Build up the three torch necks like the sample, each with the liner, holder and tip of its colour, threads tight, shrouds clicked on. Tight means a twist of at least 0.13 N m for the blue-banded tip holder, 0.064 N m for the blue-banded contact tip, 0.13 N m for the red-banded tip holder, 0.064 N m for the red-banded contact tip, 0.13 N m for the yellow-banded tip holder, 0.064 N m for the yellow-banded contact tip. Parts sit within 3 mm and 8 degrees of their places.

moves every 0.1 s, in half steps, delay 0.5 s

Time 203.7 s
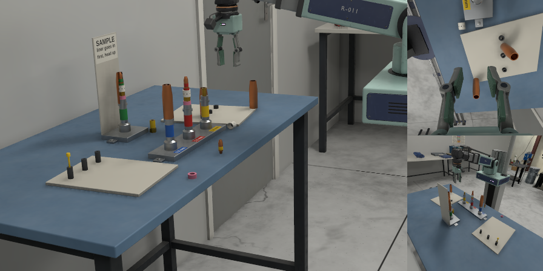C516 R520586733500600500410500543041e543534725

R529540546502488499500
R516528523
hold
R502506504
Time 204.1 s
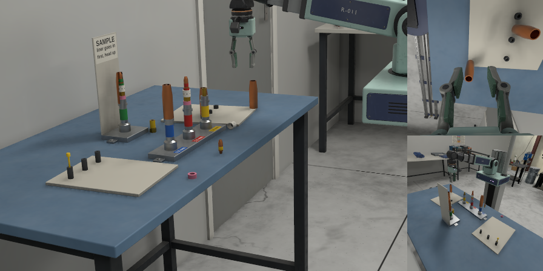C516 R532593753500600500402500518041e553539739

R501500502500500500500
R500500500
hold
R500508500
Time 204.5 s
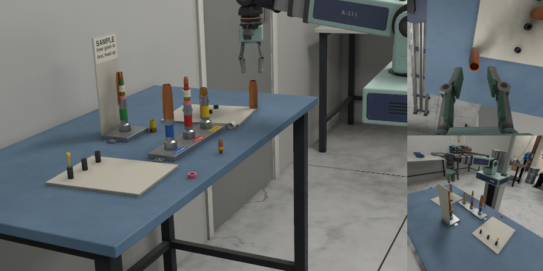C516 R536598759500600500401500512041e556544744

R500524500
R501536502
R500542500
R500542500
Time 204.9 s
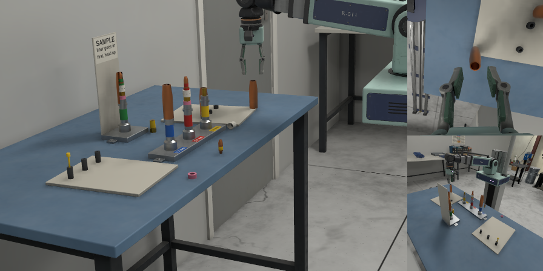C516 R536598759500600500401500512041e556544744

R500540500
R500540500
R500542500
R500536500
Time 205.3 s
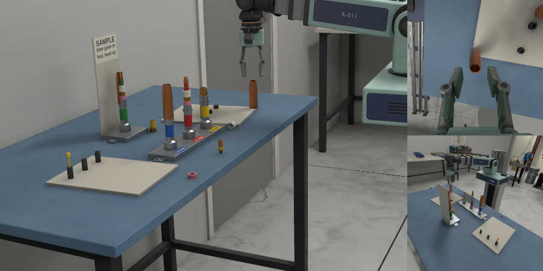C516 R536602759500600500401500512041e556548744

R500530500
R500518500
hold
hold
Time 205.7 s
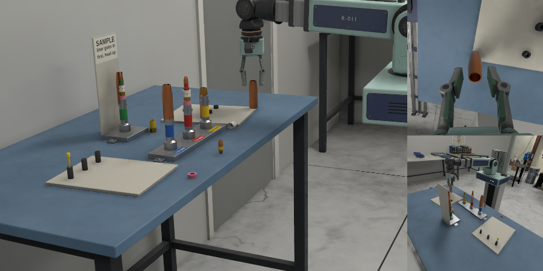C516 R536609759500600500401500512041e556553744

hold
R500500500500500500460
hold
hold
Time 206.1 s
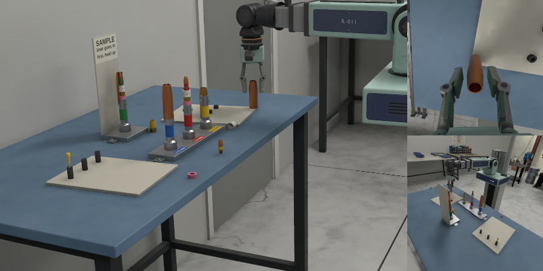C516 R536613759500600500401500512041e556556744

hold
hold
hold
hold
hold
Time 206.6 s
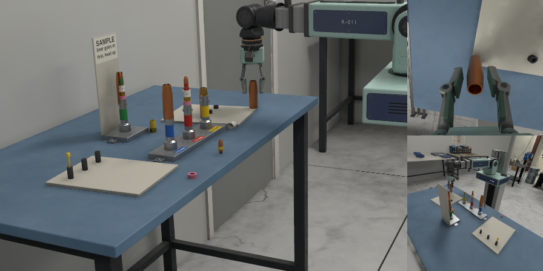C516 R536613759500600500401500512031e556556744

R500484500
R496468497
R488444479500496500500
R474428459500490500500
R459420433500482500500
R446420413500476500500
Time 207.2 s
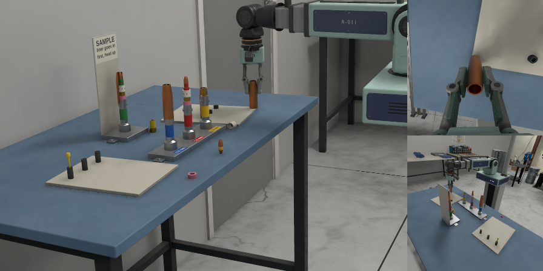C516 R536612759500600500401500512026e556556744

R438424399500470500500
R432428393498462501500
R431430391498454501500
R431430391498448501500
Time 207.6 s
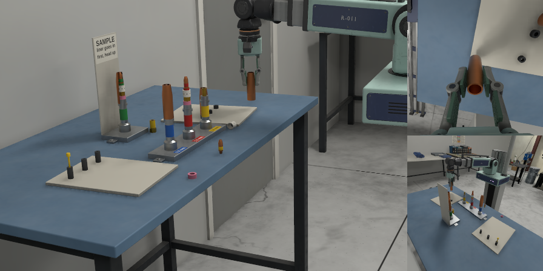C516 R533603754500600501400500508026e553548740

R432430388498442501500
R432430388499438498500
R430432389499436498500
R430434389500436500500
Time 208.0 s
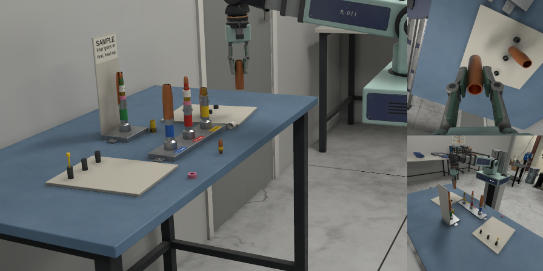C516 R522590737500600501401500488026e544538726

R430434389498440501500
R430436389498446501500
R430440387497454499500
R429448386498460501500
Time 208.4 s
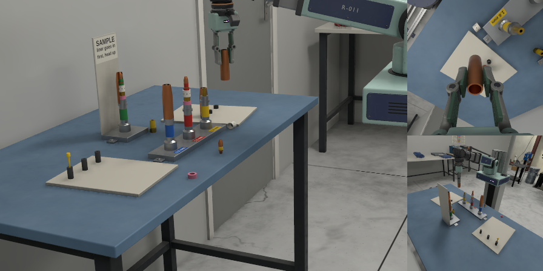C516 R509577717501600501413501451026e534528711

R430462389498470501500
R437480397500478500500
R451504422500484500500
R468522449
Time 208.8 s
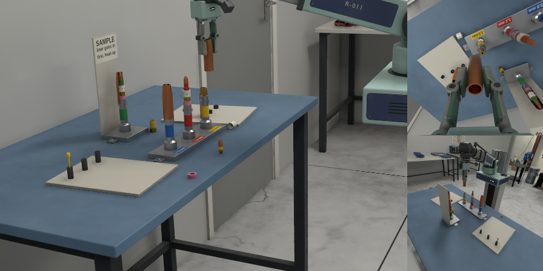C516 R499568701500600501429501429026e523519697

R485524474498494501500
hold
hold
hold
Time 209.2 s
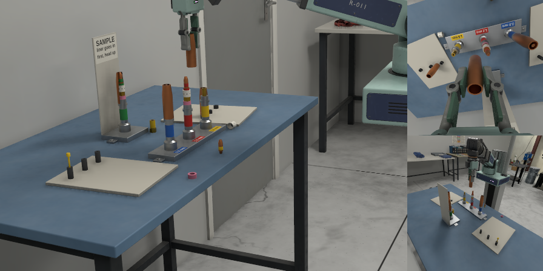C516 R488565683500600501441501419026e512515683

hold
R500516500
R500532500
R500546500
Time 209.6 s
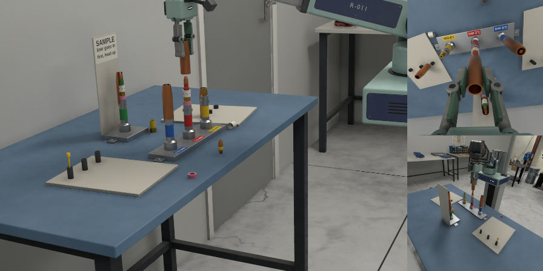C516 R487567680500600500443500418026e511517680

R500548500
R500540500
R500532500
R500522500
R500516500
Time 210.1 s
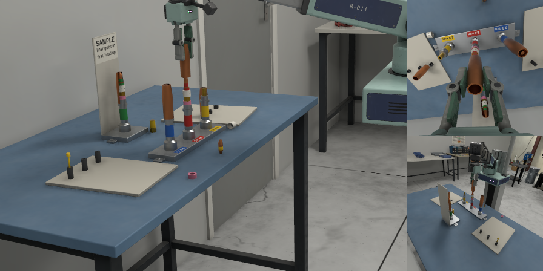C516 R487571680500600500443500418026e511521680

R500510500
hold
hold
hold
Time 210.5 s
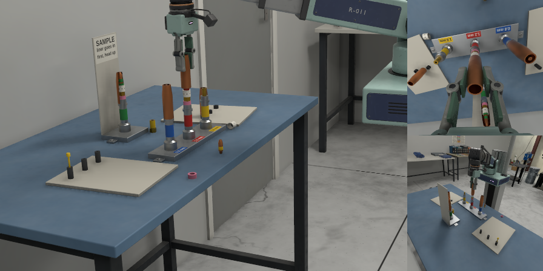C516 R487577680500600500443500418026e511526680

R500518500
R500534500
R501538502
R501530502
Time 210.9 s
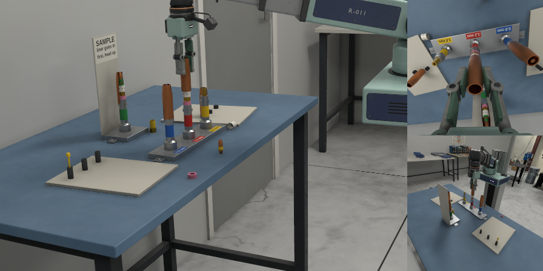C516 R487579680500600500443500418026e511527680

R500522500
R500516500
R500510500
hold
hold
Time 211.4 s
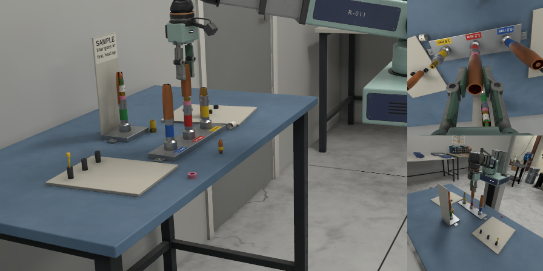C516 R487584680500600500443500418026e511532680

hold
R500504500
R500510500
R500514500
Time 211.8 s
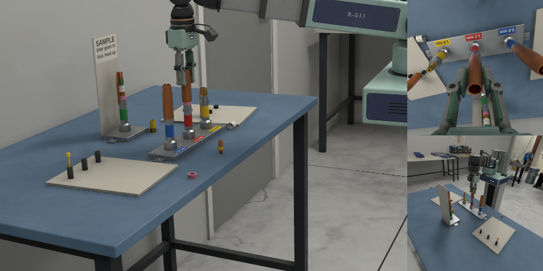C516 R487586680500600500443500418026e511533680

R500514500
hold
hold
hold
hold
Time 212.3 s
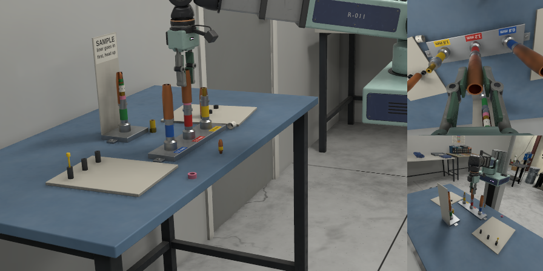C516 R487587681500600500443500418026e511535680

R500508500
R500516500
R500520500
R500518500
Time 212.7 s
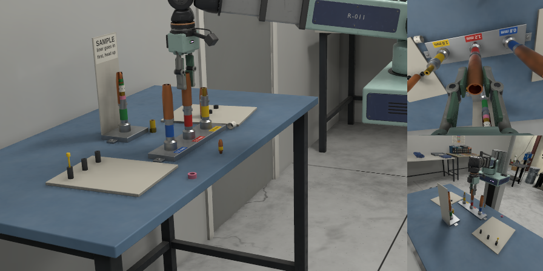C516 R487589681500600500443500418026e512536680

R500516500
R500520500
hold
R500518500
hold
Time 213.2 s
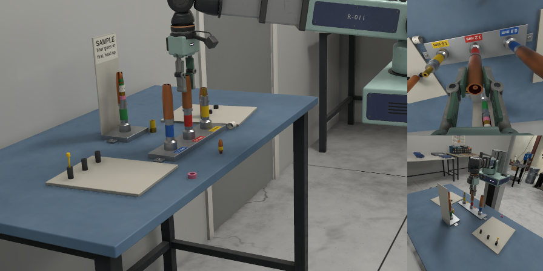C516 R487591681500600500443500418026e512537680

hold
hold
R500508500
R500504500
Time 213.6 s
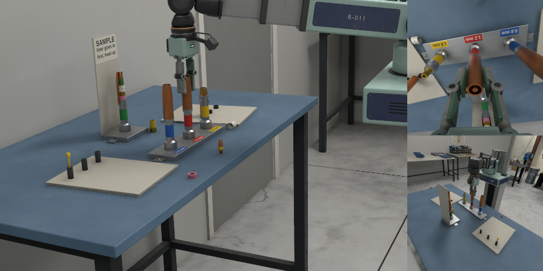C516 R487592680500600500443500418026e512538680

R500498500
R500494500
R500492500
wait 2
R500492500500500500512
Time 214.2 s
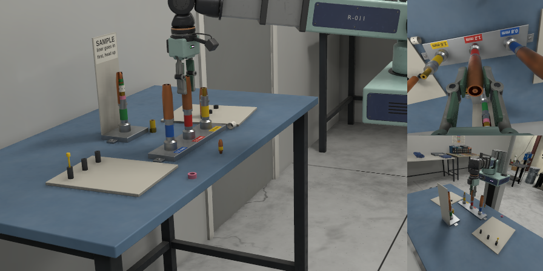C516 R487592680500600500443500418026e512538680

hold
hold
hold
R500502500
hold
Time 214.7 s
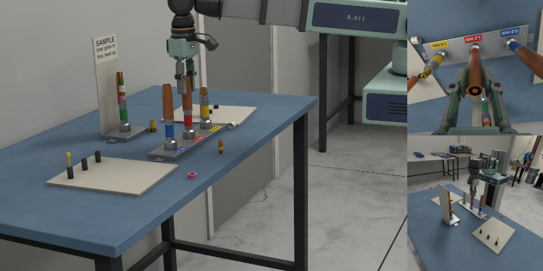C516 R487592680500600500443500418026e512538680

hold
hold
R500484500
R500468500
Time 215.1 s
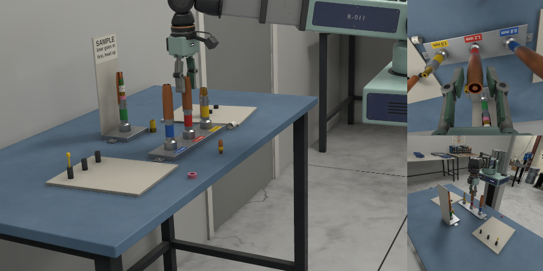C516 R487591680500600500443500418038e512537680

R500444500
R497432499
R479432494
R455442486500500500486
R420464472
R392484461501498497500
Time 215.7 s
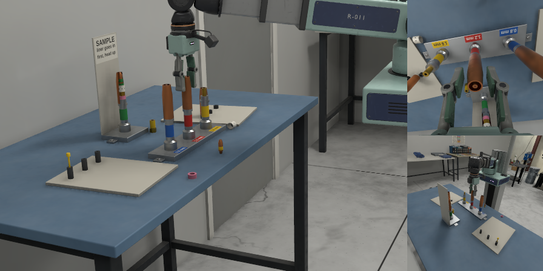C516 R487588680500600500443500418038e512534680

R375504450
R371518441500496500500
R375528432
R380532423
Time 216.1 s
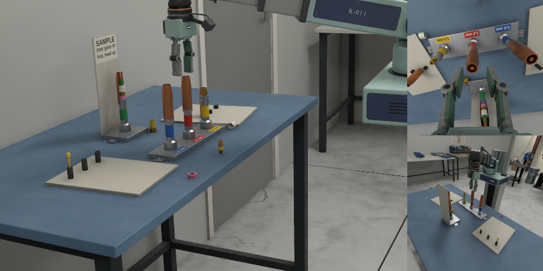C516 R483577679499600500443500418038e505525679

R385536416500496500500
R389536409
R397536403500496500500
R403536396498496501500
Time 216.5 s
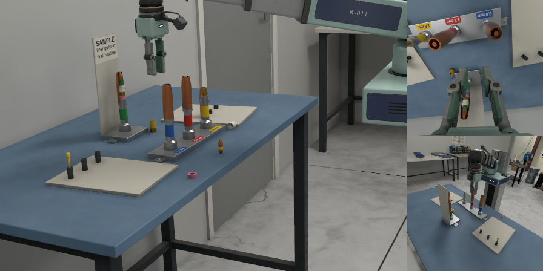C516 R463578671501600500444501417024e485526671

R411538390
R418540386499496503500
R425544383
R433548381
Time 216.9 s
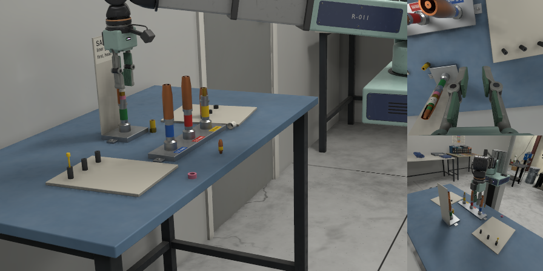C516 R444583657501600501445501416024e466531658

R442554386500498500500
R454560396
R469558422
R480550450
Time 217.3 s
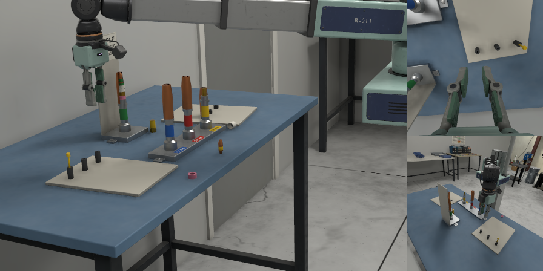C516 R429590639500600500447500415024e452536641

R490536474
hold
hold
hold
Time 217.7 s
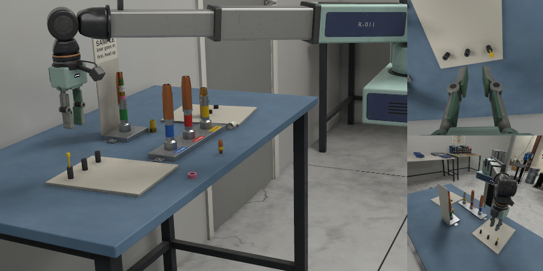C516 R420600620500600501448501414024e443544626

hold
R500516500
R500530500
R500536500
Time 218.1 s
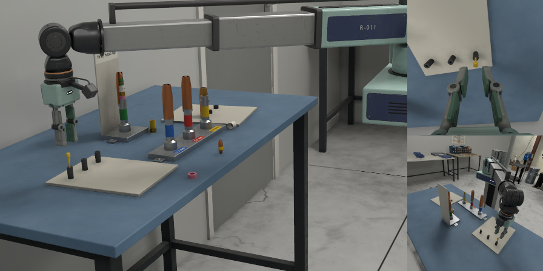C516 R418604616500600501448501414024e442548623

R500532500
R500522500
R500516500
R500510500
R500506500
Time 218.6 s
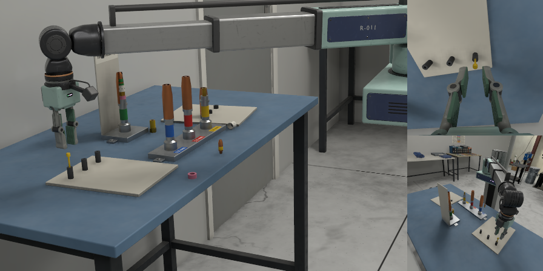C516 R418608616500600500448500414024e442551623

hold
R500502500500500500476
hold
hold
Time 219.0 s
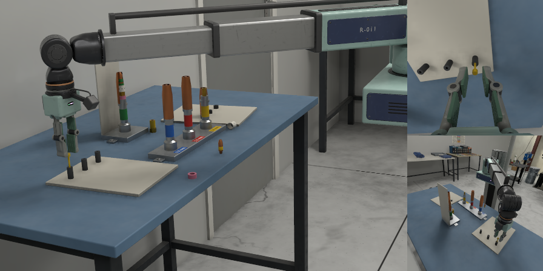C516 R418611616500600500448501414024e442554623

hold
hold
hold
hold
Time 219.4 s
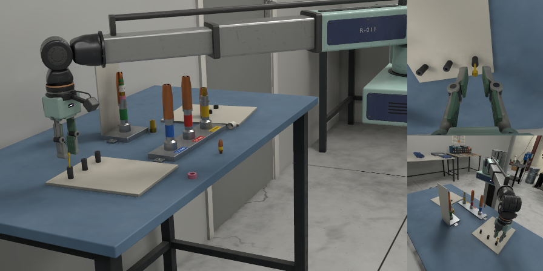C516 R418611616500600500448500414022e442555623

hold
R500482500
R500462500
R500436500
R502422504
R509422522
R518430547
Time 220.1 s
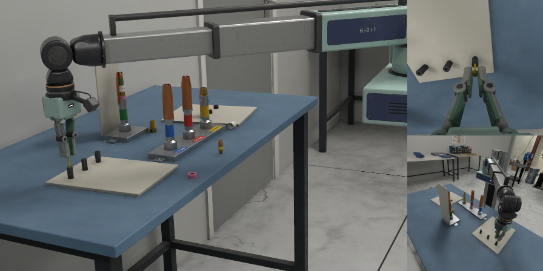C516 R418611616500600500448501414008e442554623

R531442578
R545456601
R554464616
R561470621
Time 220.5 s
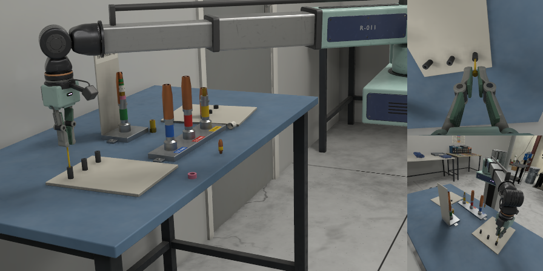C516 R419600617500600500448500414008e442544624

R566474621
R571476619
R577476616
R581476612
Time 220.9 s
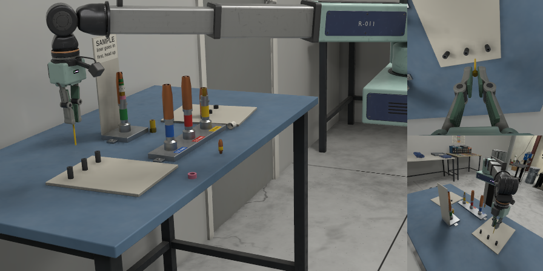C516 R424592629500600500448500414008e449537637

R584476608
R587476606
R592476602
R597476599
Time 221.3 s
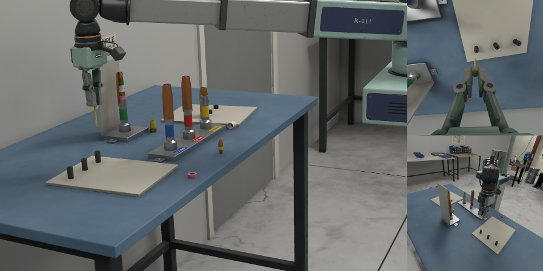C516 R435588649500600500448500414008e461533655

R602476595500502500500
R606476591
R608476585
R613476581
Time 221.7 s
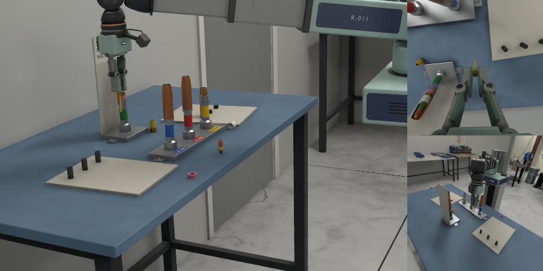C516 R448584667500600500448500414008e475530670

R615478577
R617480572
R615486566
R606496557
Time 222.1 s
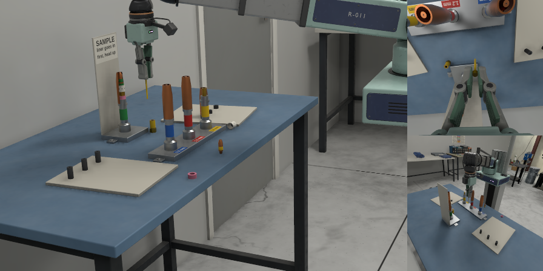C516 R467579684500600500448500415008e492527684

R584508544
R559518529
R532516516
R514510506
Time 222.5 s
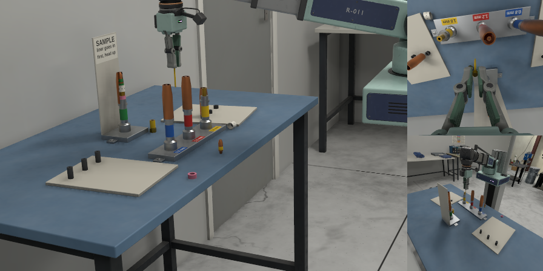C516 R486576696500600500447499415008e511525694

hold
hold
hold
R500508500
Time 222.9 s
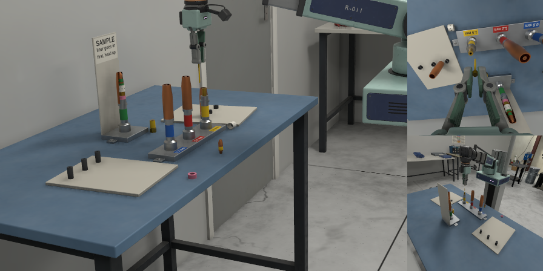C516 R497577702500600500448500415008e522527699

R500516500
R500520500
R500518500
hold
hold
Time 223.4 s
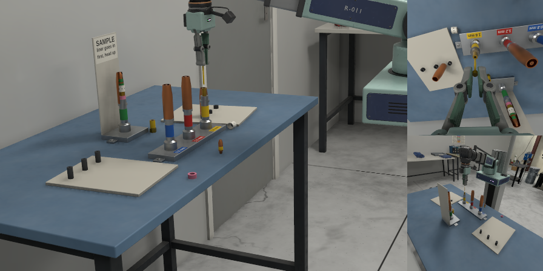C516 R498578703500600500447500415008e522527699

hold
hold
R500516500
R500532500
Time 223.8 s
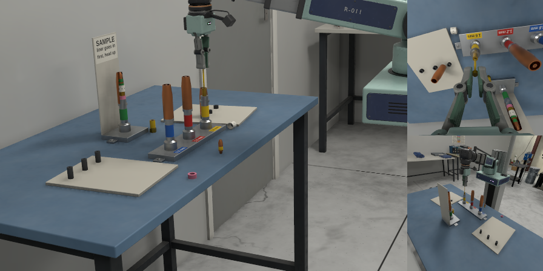C516 R498581703500600500447500415008e522530699

R500544500
R500548500
R500548500
R500546500
R500536500
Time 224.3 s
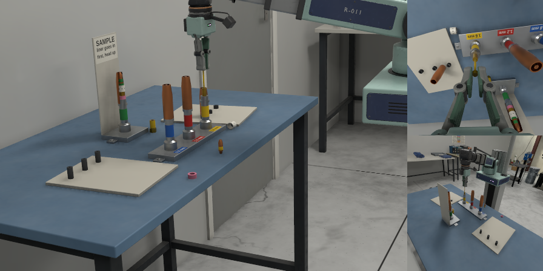C516 R498582703500600500447500415008e522531699

R500526500
hold
hold
hold
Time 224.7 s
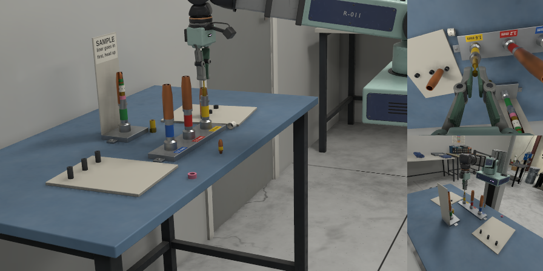C516 R498590703500600500447500415008e523538699

R500502500500500500513
hold
hold
hold
